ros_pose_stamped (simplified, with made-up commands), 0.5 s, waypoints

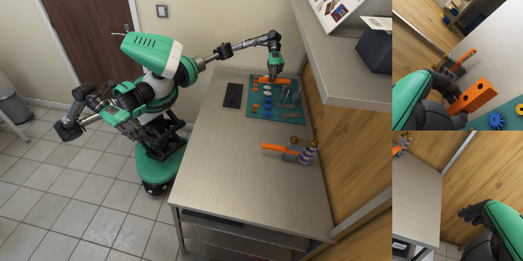R 415 -366 251, 30 8 -95, 92 25 31, 96, tips 15 -12 123, 21 106 124, 4 106 125, -13 107 122, -28 104 102. L 585 410 215, 21 -11 -97, -57 80 -21, 19, tips 16 -40 124, 23 -75 125, 6 -75 125, -10 -42 56, -22 -42 51. Base. Camera 963 -591 815, -48 51 -71, 73 68 -1
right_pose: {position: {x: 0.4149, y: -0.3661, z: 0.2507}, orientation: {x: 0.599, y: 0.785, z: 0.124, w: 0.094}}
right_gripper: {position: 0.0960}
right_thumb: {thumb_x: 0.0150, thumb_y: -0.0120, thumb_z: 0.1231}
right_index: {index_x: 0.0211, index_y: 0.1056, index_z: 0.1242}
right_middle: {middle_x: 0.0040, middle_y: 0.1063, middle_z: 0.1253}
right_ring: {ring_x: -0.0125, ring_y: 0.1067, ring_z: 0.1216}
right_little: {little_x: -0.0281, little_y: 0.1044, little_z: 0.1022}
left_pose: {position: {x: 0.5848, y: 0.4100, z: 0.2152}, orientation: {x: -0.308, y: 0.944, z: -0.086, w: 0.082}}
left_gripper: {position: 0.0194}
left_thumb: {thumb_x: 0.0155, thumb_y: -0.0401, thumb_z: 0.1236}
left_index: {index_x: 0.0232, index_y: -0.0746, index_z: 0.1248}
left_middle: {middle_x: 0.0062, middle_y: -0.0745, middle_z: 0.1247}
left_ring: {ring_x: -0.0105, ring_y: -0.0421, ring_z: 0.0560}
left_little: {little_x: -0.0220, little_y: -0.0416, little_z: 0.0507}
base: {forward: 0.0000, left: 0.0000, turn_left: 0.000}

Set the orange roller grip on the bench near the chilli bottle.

right_pose: {position: {x: 0.4148, y: -0.3661, z: 0.2503}, orientation: {x: 0.599, y: 0.785, z: 0.123, w: 0.094}}
left_pose: {position: {x: 0.5662, y: 0.2745, z: 0.2413}, orientation: {x: -0.016, y: 0.993, z: -0.107, w: 0.056}}
left_gripper: {position: 0.0047}
left_thumb: {thumb_x: 0.0166, thumb_y: -0.0563, thumb_z: 0.1173}
left_index: {index_x: 0.0225, index_y: -0.0671, index_z: 0.1235}
left_middle: {middle_x: 0.0061, middle_y: -0.0664, middle_z: 0.1225}
left_ring: {ring_x: -0.0107, ring_y: -0.0423, ring_z: 0.0557}
left_little: {little_x: -0.0216, little_y: -0.0416, little_z: 0.0506}
